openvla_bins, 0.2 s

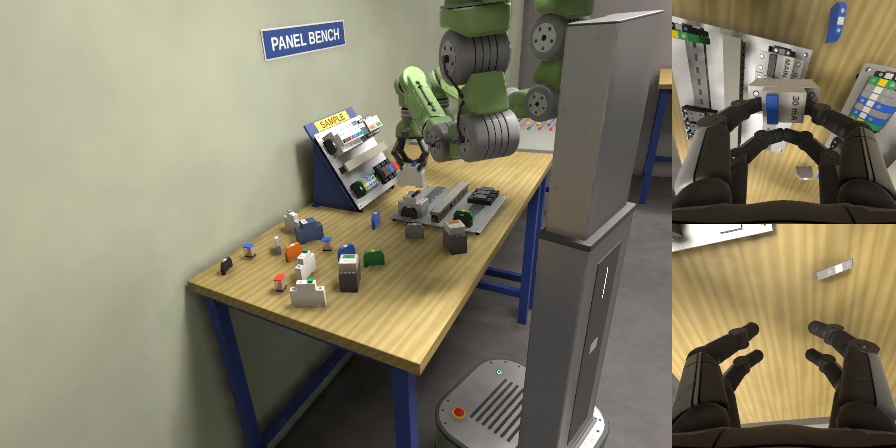R 407 -301 1685, 10 90 42, -75 -21 63, 54, tips 18 -35 146, 18 35 147, -18 34 146, -18 -34 146. L 244 -190 1395, 10 90 42, -91 -9 40, 37, tips 19 26 146, 18 -27 146, -18 -5 139, -18 4 139. Base. Camera 614, -10 -90 -42

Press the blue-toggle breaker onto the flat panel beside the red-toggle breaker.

128 128 128 128 128 128 110 128 128 128 128 128 128 128 128 128 128 128 128 142 124 134 130 147 137 46 128 128 128 128 128 128 128 128 128 128 128 128 128 128 128
